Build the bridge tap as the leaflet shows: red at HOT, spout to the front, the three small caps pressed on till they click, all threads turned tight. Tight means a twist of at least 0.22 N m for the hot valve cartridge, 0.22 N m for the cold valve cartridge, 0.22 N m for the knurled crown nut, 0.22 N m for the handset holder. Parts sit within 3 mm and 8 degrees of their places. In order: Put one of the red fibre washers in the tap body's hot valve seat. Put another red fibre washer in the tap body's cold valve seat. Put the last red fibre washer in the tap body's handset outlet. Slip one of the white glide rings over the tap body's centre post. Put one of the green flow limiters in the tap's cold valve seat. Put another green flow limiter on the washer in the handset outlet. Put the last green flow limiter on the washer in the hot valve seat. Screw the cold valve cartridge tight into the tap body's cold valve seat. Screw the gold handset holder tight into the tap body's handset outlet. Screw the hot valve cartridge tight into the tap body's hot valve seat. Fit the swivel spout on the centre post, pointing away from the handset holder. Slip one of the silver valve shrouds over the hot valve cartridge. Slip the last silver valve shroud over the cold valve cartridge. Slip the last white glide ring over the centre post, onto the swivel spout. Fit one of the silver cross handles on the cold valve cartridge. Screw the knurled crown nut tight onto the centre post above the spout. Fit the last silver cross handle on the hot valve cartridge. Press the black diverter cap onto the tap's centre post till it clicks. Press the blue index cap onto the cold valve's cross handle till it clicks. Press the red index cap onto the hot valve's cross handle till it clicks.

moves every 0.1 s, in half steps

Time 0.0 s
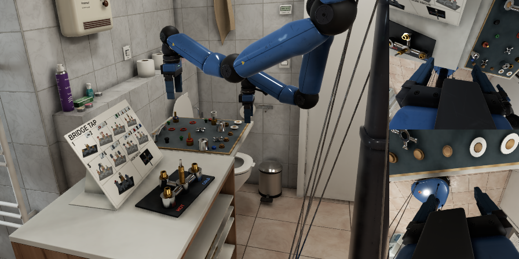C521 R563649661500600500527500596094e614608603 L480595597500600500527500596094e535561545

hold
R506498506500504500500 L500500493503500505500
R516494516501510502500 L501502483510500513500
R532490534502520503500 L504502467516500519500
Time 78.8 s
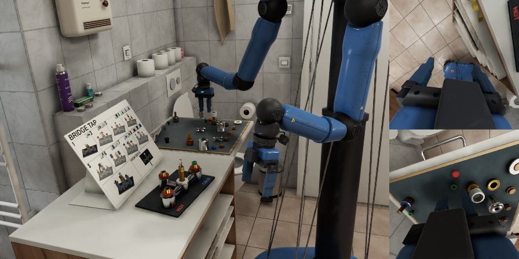C521 R512656719500600500590500457034e557598653 L541638478482598492457500590094e619609515

R498558500
R500540500
R502528500
R502520500
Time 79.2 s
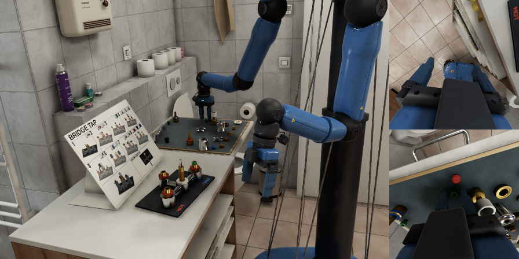C521 R512667719500600500590500457034e556598653 L541638478482598492457500590094e619609515

hold
R500502500
R500500500502500500479
hold
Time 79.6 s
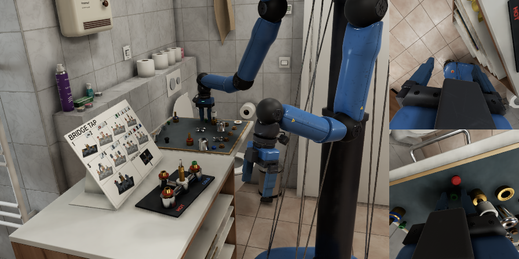C521 R512668719500600500590500457034e556598653 L541638478482598492457500590094e619609515

R500498500500500500500
hold
hold
R500500500
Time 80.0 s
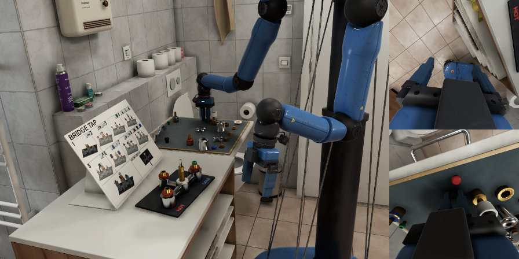C521 R512668719500600500590500457018e556598653 L541638478482598492457500590094e619609515

hold
hold
R500486500500500500493
R498470496500498500500
R490458475500490500504
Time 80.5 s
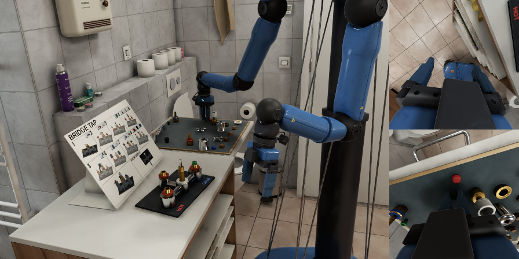C521 R512665719500600500590500457018e557598653 L541638478482598491457500590094e619609515

R480454452500480500500
R468462429500470500500
R460474411498462500500
R458482405498460498500
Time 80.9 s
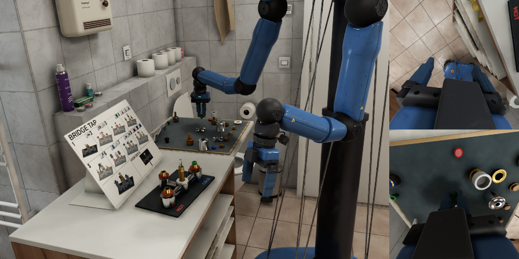C521 R505656704500600501597501477018e558602644 L541638478482598491457500590094e619609515

R460486405498460498500
R461486403498460500500
R461486403500458500500
R463486403500458500500
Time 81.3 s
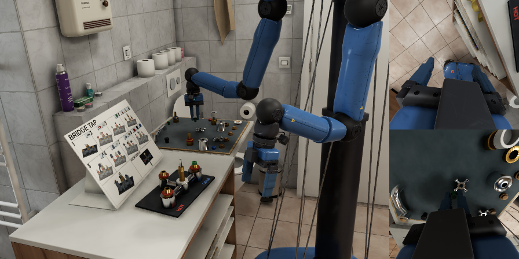C521 R496653683500600501600500509018e559605634 L541638478482598491457500590094e619609515

R465486403498460500500
R465486403498460500500
R467488400498460500500
R469486402498458500500
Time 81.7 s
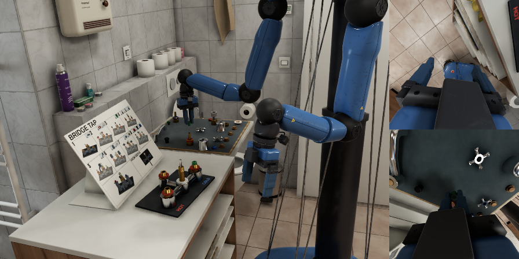C521 R489650661500600501592500538018e560606627 L541638478482598491457500590094e619609515

R469486402500458500500
R471486400500460500500
R473486400498460500500
R475486400498460500500
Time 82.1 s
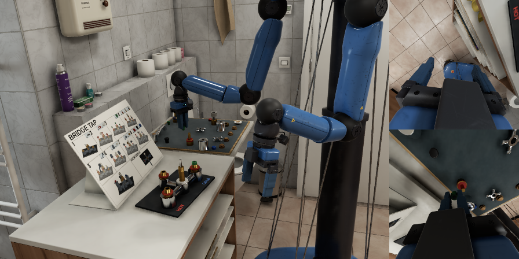C521 R482647639500600501576499565018e558606622 L541638478482598491457500590094e619609515

R475486400498460500500
R477486400498458500500
R477484400498458500500
R479484399500460500500
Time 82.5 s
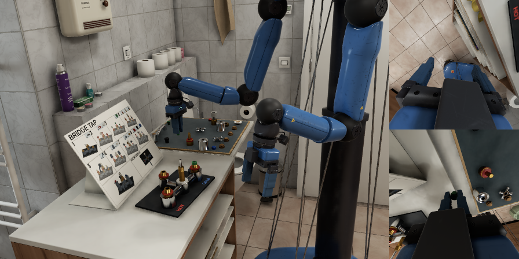C521 R477644617500600500551500586018e555605617 L541638478482598491457500590094e619609515

R481486399500460500500
R483486397498458500500
R485486397498458500500
R485484399498460500500
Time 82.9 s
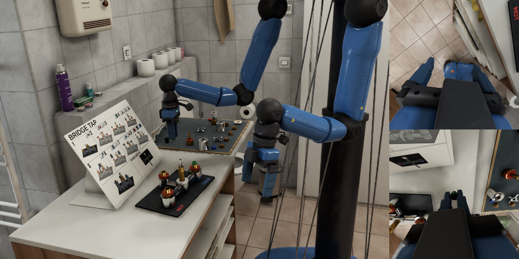C521 R473641594500600501522499598018e549603610 L541638478482598491457500590094e619609515

R485484399498460500500
R487486397500460500500
R489486397500460500500
R489484399498460500500
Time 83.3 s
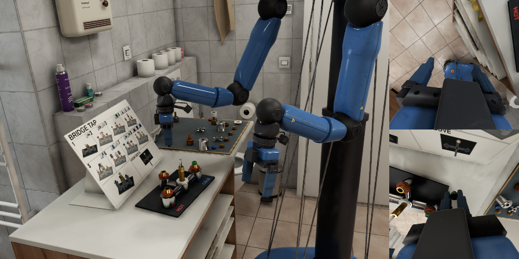C521 R470638572500600501491499600018e542599600 L541638478482598491457500590094e619609515

R491484398498460500500
R491486398498460500500
R491488398498460500500
R491494402500462500500
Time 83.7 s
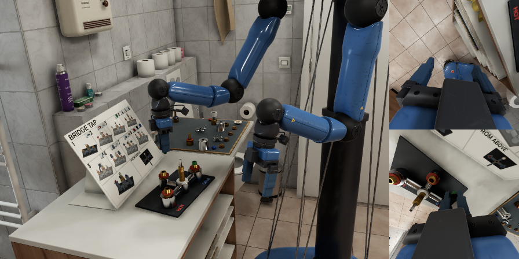C521 R468635549500600500461500592018e535592589 L541638478482598491457500590094e619609515

R492502410500464502500
R495510438498476502500
R497516468498488500500
R499512490
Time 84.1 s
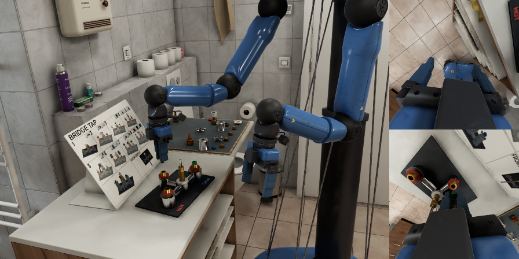C521 R467637535500600500444500583018e532586581 L541638478482598492457500590094e619609515

R500504500
hold
hold
R500514500
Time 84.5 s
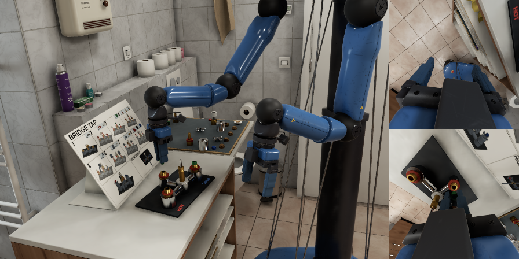C521 R467638535500600500444500583018e532586581 L541638478482598491457500590094e619609515

R500526500
R500532500
R500530500
R500526502
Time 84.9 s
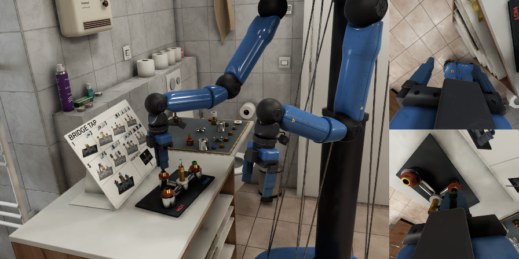C521 R467644534500600500444500583018e532586581 L541638478482598492457500590094e619609515

R500520502
R502516500
R502512500
R500506500500498500500
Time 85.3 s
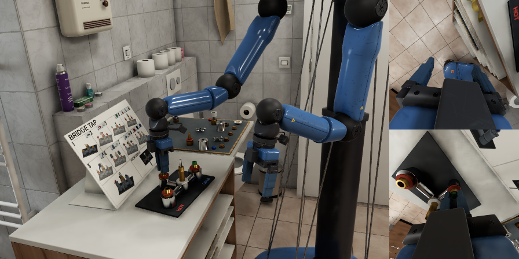C521 R467648535500600500444500583018e532586581 L541638478482598492457500590094e619609515

hold
R500500500
hold
R500500500500500500514
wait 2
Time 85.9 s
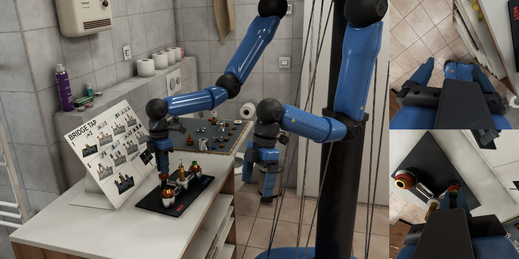C521 R467648534500600500443500582018e532586581 L541638478482598492457500590094e619609515

hold
hold
hold
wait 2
R500484504500502500500
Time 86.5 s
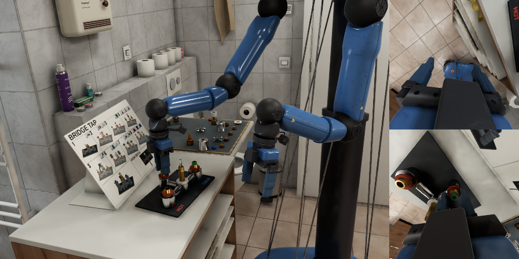C521 R467648534500600500443500582032e532586581 L541638478482598492457500590094e619609515

R501468512
R505458540500508502500
R508456570498516502500
R510460591498522502500
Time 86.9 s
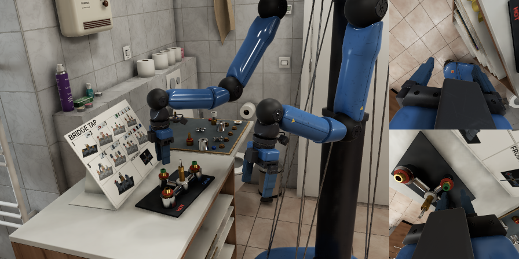C521 R468640543499600499449500586032e535591587 L540638478482598492457500590094e619609515

R509470602498524502500
R507476604497524506500
R505476604495524512500
R503476604495524514500
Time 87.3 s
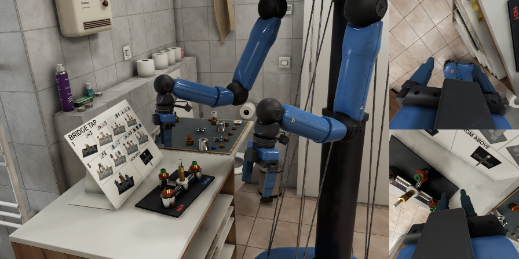C521 R469634565492600496465501594032e543599599 L540638478482598492457500590094e619609515

R503476606495524516500
R501476606495524516500
R499476606497524514500
R499476606499524510500
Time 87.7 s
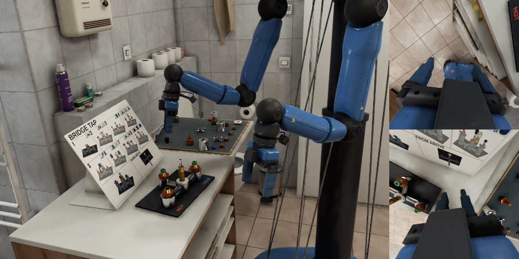C521 R469628588480598495483501598032e552604609 L541638478482598492457500590094e619609515

R499478606499522510500
R497478607501522510500
R495476607501524510500
R495476607501524510500
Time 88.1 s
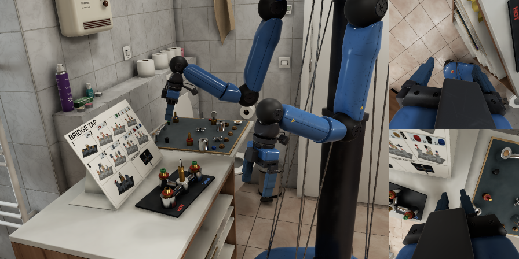C521 R469623611472596498500502600032e555605615 L541638478482598492457500590094e619609515

R495476607503524508500
R495476607505524506500
R495476607502522504500
R493476607502522504500
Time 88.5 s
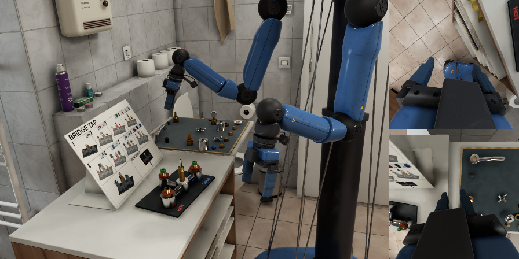C521 R468618635467594505517501598032e554605621 L541638478482598492457500590094e619609515

R491476607502524502500
R491478607502524502500
R491478607502522504500
R491476607502522504500
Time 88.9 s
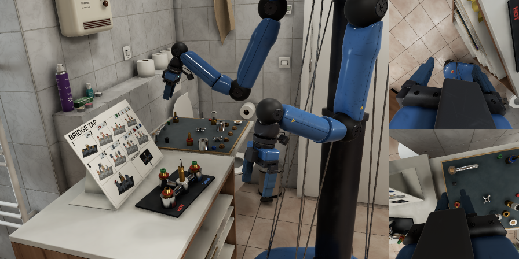C521 R466613659467594511534501594032e548602629 L541638478482598492457500590094e619609515

R491476605502522502500
R491476605500522498500
R491478605497522494500
R489478605497522494500
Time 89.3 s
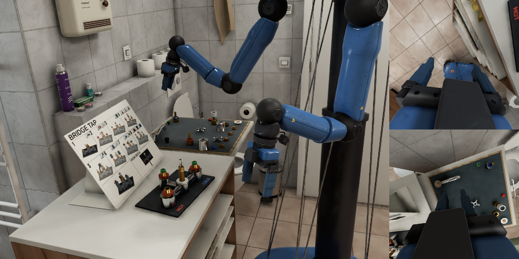C521 R464608682470594516550501587032e540596640 L541638478482598492457500590094e619609515

R489478603497522494500
R491478603493522491500
R491480601491522487500
R490486597491522487500
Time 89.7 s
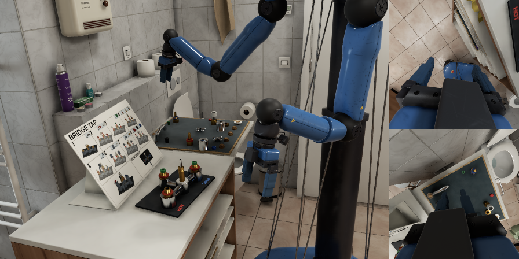C521 R462604705480597515563501577032e530583654 L541638478482598492457500590094e619609515

R490494589491520489500
R491506563495514492500
R495514535
R497512512500502500500
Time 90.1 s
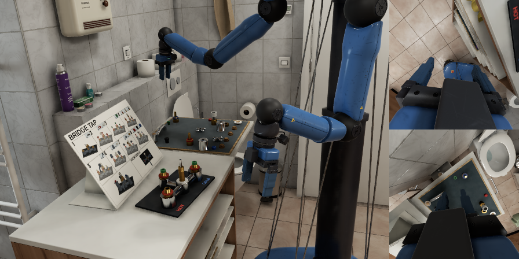C521 R460605720488599512571500570032e525572664 L540638478482598491457500590094e619609515

hold
hold
hold
hold
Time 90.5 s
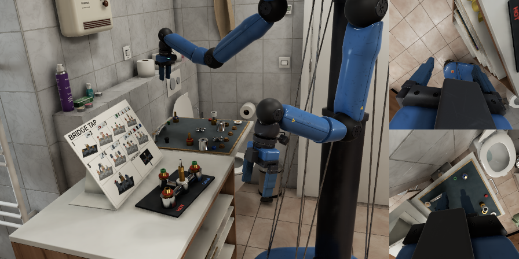C521 R460605720488599512572500570032e525572664 L541638478482598492457500590094e619609515

hold
R500502500 L500502500
R500510500e500512498 L500510500e500512500
R500522498e500526498 L502522500e500524500
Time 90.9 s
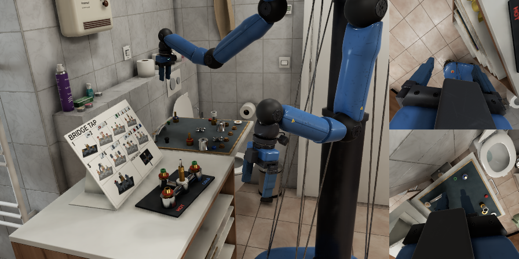C521 R460606720488598512572500570032e525573664 L540639478482598491457500590094e619609515

R500534498e500536500 L502534500e500536500
R500542500e500542500 L500544500e500540500
R500552500e502546498 L500552500e502542502
R500550500e502544498 L500550500e502542502
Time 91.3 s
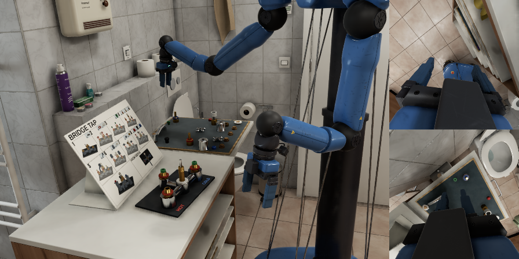C521 R460616720488598512572500570032e525582664 L541649478482598492457500590094e619618515

R500542500e500542500 L500542500e500542500
R502542500e500542500 L500542500e500542500
R502540500e500542500 L500540500e500542500
R500538500e500542500 L500538500e500542500
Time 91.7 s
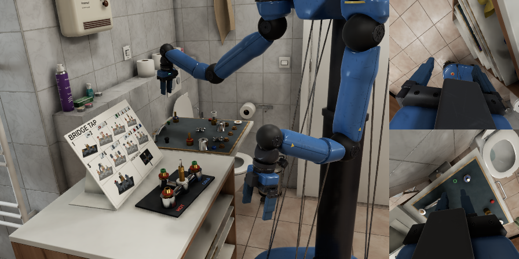C521 R460626720488599512572500570032e526591664 L541658478482598492457500590094e619627515

R500542500e500542500 L500542500e500542500
R500540500e500542500 L500540500e500542500
R500540500e500542500 L500540500e500542500
R500538500e500542500 L500540500e500542500
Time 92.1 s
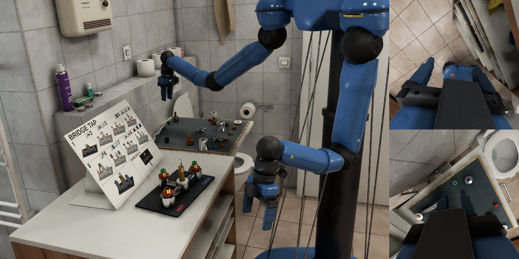C521 R460635720488598512572500570032e525600664 L540667478482598491457500590094e619637515

R502542500e500542500 L502544500e500542500
R500540500e500542500 L502540500e500542500
R500540500e500542500 L500540500e500542500
R500538500e500542500 L500538500e498542500
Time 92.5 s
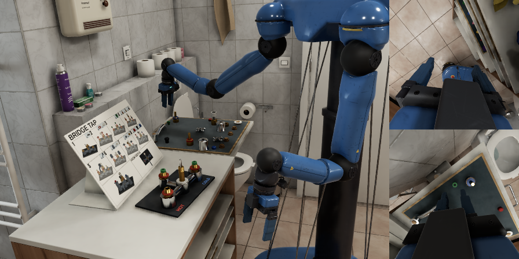C521 R460644720488598512572500570032e525610664 L541677478482598492457500590094e619646515

R500532500e498540500 L500532500e496542498
R500520500e498528500 L500520500e496530498
R500508500 Le498514498
hold
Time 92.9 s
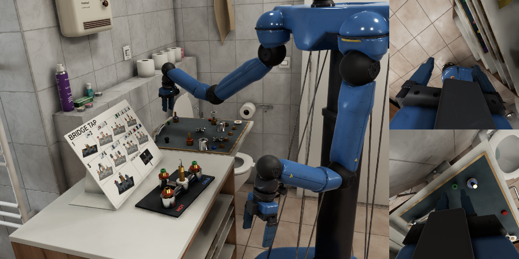C521 R460649720488599512572500570032e525616664 L540682478482598492457500590094e619653515

hold
R500514502
R498532504
R495554506
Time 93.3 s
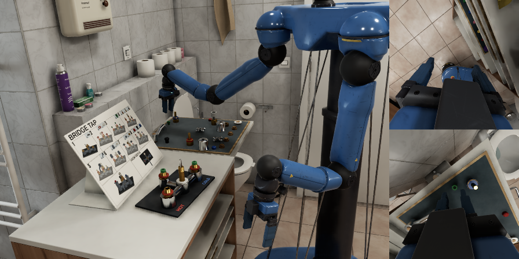C521 R460652720488599512572500570032e525616664 L541681478482598492457500590094e619652515

R493568509
R493560509
R495542506
R496526504
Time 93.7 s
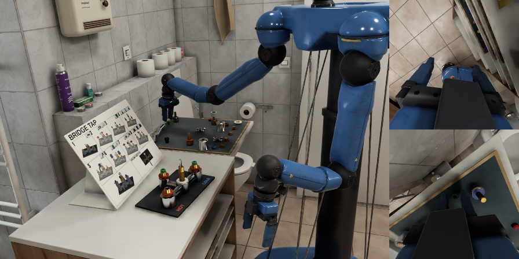C521 R458665722488599512572500570032e526616664 L540682478482598492457500590094e619652515

R498518502
R500510500
hold
hold
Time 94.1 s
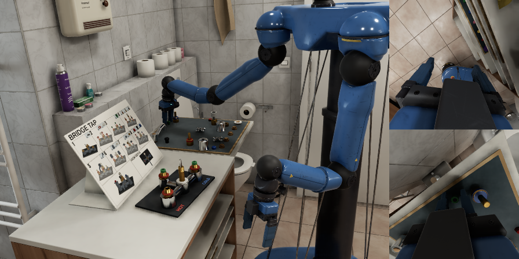C521 R458667722488599512572500570032e526616664 L541682478482598492457500590094e619652515

R500500500502500500481
hold
R500498500500500500500
hold
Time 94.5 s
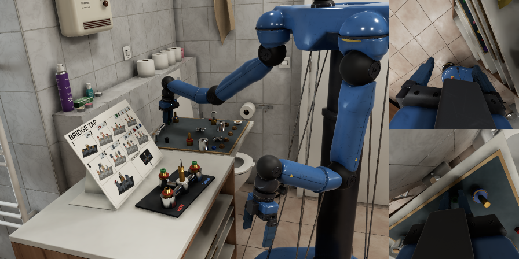C521 R458667722488598513572500570018e526617664 L541682478482598492457500590094e619652515

hold
hold
R502500500500500500492
hold
R500500500
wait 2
R500498500
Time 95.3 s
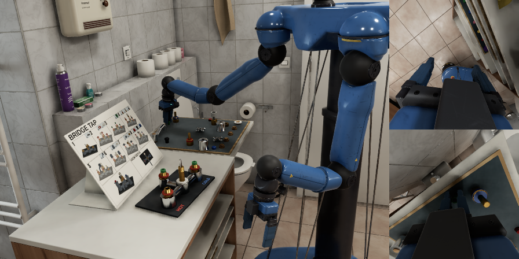C521 R458667722488598513572500570018e526616664 L541682478482598492457500590094e619652515

R500490500e500490500 L500490500e500490500
R500474500e500472500 L500474500e500472500
R502458500e500460500 L500460500e500460500
R502448500e500456500 L502450500e498458498
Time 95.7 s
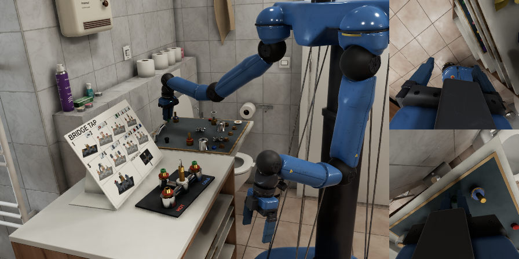C521 R458662722488598513572500570018e526611664 L540676478482598492457500590094e619647515

R502448500e500458500 L502448500e496458498
R500456500e500458500 L500454498e498460498
R500462500e500458500 L500460500e500460500
R500470500e500460500 L500470500e504460502
